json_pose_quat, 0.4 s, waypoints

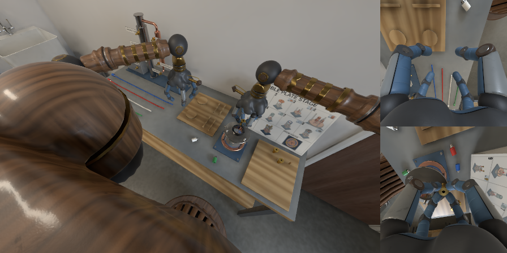R 616 93 1025, -1 -1 -100, 56 -83 0, 22, tips 0 -21 178, 21 0 177, 0 21 177, -20 0 178. L 534 448 1048, 0 0 -100, -64 -76 0, 84, tips 0 52 179, 52 0 179, 0 -52 179, -52 0 179. Camera 94 47 1609, 45 35 -82, 61 -79 0
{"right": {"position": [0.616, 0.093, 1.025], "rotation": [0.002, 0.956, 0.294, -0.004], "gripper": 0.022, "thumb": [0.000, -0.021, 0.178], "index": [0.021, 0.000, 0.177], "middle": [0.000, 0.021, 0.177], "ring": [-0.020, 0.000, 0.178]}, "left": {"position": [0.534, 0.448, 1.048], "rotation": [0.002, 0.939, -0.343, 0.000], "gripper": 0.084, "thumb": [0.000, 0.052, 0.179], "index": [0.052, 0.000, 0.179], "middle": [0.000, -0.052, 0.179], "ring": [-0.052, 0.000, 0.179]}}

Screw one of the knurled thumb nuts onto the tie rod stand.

{"right": {"position": [0.616, 0.094, 1.026], "rotation": [-0.001, 1.000, 0.027, -0.002], "gripper": 0.007, "thumb": [0.000, -0.013, 0.173], "index": [0.011, 0.000, 0.172], "middle": [0.000, 0.010, 0.172], "ring": [-0.009, -0.002, 0.172]}, "left": {"rotation": [0.005, 0.939, -0.344, -0.005], "gripper": 0.085}}
